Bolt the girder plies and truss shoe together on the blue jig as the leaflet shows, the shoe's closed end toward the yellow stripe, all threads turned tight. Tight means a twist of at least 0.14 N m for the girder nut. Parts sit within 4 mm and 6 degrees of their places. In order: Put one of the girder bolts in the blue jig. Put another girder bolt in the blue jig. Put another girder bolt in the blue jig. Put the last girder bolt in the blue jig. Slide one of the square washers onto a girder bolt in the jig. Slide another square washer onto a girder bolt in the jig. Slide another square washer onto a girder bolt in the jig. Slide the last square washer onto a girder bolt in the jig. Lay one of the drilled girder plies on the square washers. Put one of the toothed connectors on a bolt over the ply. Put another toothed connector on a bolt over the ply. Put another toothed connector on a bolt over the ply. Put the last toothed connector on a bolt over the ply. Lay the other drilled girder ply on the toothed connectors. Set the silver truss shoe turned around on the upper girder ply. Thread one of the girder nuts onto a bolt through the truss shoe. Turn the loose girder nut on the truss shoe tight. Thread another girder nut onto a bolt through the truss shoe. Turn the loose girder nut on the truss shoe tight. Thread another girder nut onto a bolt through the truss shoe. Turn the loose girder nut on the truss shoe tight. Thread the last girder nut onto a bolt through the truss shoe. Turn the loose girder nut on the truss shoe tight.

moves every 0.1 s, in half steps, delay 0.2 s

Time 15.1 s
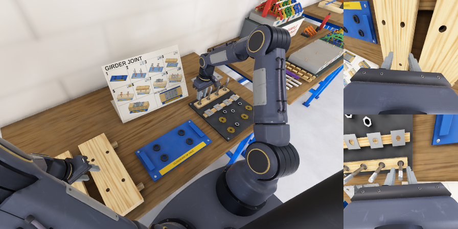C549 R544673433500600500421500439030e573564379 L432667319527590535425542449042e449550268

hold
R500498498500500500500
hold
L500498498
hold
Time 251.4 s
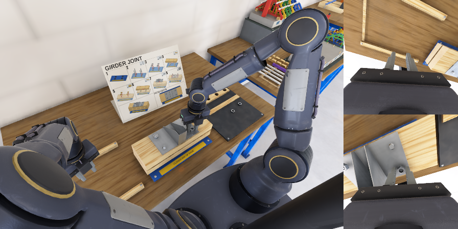C549 R527663371500600500590499543026e580547361 L436649311500600500560500580029e469542258

hold
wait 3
R502496498
hold
hold
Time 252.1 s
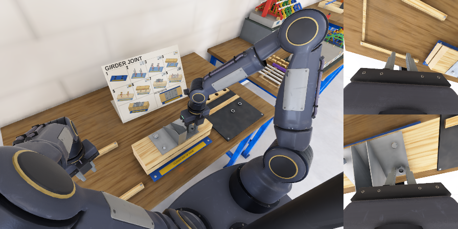C549 R527663371500600500588500547026e580548361 L436649311500600500560500580029e469542258

hold
R502500500500500500474
hold
hold
hold
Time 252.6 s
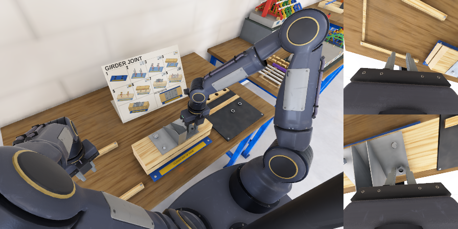C549 R527663371500600500588499547026e580547361 L436649311500600500560500580029e469542258

hold
hold
R500500498500524500500
R500500498500568500500e485490481
R500500498500600502500
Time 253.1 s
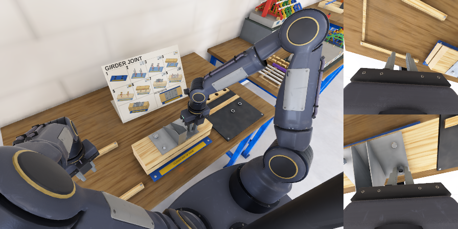C549 R527663371500600500589500545018e580547361 L436649311500600500560500580029e469542258

R502500498500614500500
R502500498500616500500
R502500498500614500500
R502500498500612500500
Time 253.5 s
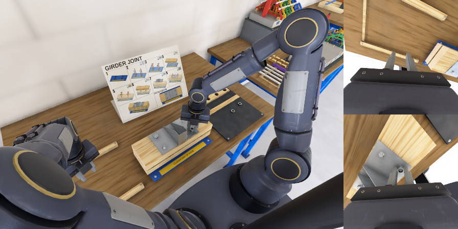C549 R527663371500600500597500476018e577545357 L436649311500600500560500580029e469542258

R502500498500612500500
R502500498500612500500e472492469
R503500496500614500500
R503500496500612500500
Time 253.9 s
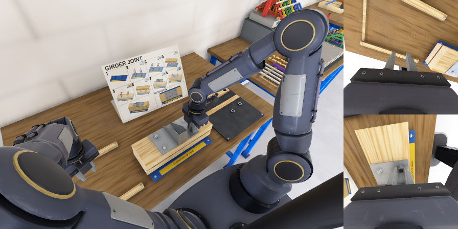C549 R527663371500600500548500412018e573544352 L436649311500600500560500580029e469542258

R503500496498614500500
R502500498498616500500
R502500498498616500500
R503500496498614500500e467498466
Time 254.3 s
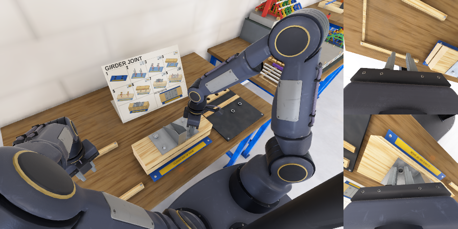C549 R527663371500600501469501405018e568542345 L436649311500600500560500580029e469542258

R503500496500612500500
R503500496500614500500
R503500496498614500500
R503500496498614500500
